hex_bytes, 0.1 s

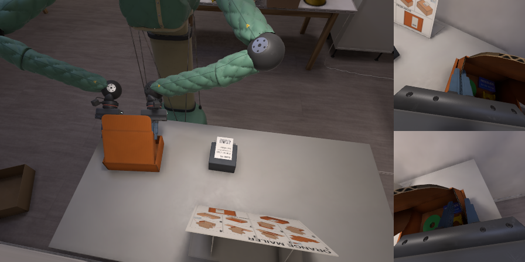R -418 819 545, -7 51 -86, -99 8 13, 25. L -209 818 535, 0 51 -86, -100 -8 -4, 2. Base. Camera 959, -2 82 57, 100 3 0

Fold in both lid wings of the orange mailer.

800800800800800800C4C7FE7FC80380680B7F9F8C800800800
